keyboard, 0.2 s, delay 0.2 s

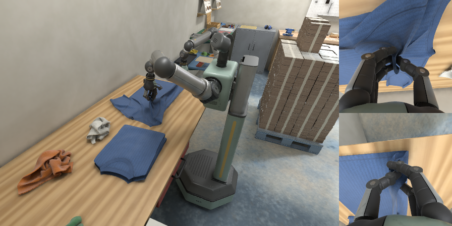R 133 712 1590, -2 100 1, 91 2 -41, 0, tips 0 4 138, 23 -9 140, 0 18 149, -23 -9 140. L -118 666 1173, -7 100 6, -62 0 -79, 2, tips 0 8 142, 23 -7 145, 0 -12 146, -23 -6 145. Base. Camera 1635, 2 55 83, 100 -3 0

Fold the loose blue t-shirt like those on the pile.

R> d8 r4 s5 k1 l2 L> d24 r13 s5 k1 l3 x2
